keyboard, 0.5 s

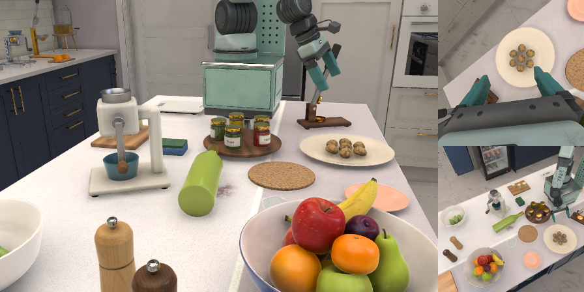R 314 212 1144, 49 87 -3, -52 26 -82, 94. Camera 434, 0 34 94, 100 1 0

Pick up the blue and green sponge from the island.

> a28 f6 s10 e3
